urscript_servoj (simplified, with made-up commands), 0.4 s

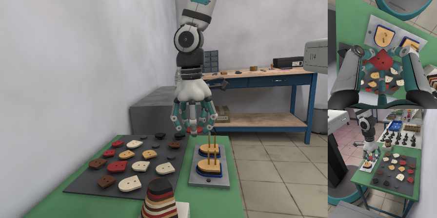R joints 7 31 127 0 23 -63, 461 -48 93, 0 0 -100, 55 83 0, 48, tips 0 -32 147, 31 -10 146, 19 27 146, -19 25 146, -30 -9 146. Torso joints 651. Base. Camera 417 496 303, 23 -94 -26, -97 -21 -9
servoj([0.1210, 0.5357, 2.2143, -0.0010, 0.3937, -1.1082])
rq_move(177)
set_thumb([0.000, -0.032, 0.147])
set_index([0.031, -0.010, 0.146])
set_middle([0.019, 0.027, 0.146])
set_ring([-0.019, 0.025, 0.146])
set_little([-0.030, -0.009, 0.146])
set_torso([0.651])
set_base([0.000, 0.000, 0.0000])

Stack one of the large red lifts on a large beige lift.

servoj([0.1514, 0.5010, 2.2923, 0.0023, 0.3498, -0.4671])
rq_move(201)
set_thumb([0.000, -0.022, 0.143])
set_index([0.019, -0.006, 0.141])
set_middle([0.012, 0.016, 0.141])
set_ring([-0.010, 0.015, 0.141])
set_little([-0.018, -0.007, 0.142])
